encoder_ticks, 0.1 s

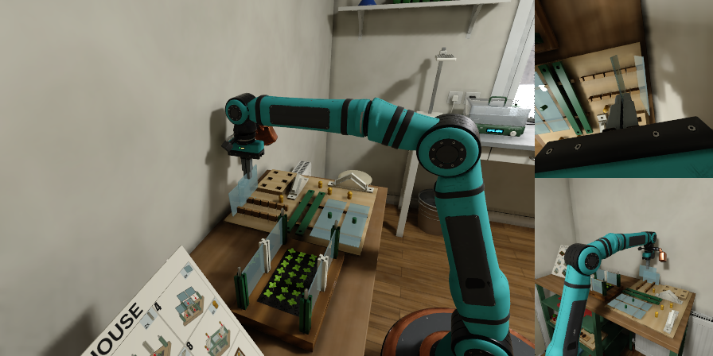R joints 9 15 77 0 88 84, 801 -120 156, 0 0 -100, 100 -6 0, 2. Camera 424 697 620, 31 -83 -47, -94 -33 -4
2154,2217,2920,2050,3050,3007,2

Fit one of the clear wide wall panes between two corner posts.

2115,2184,2921,2051,3084,2926,0
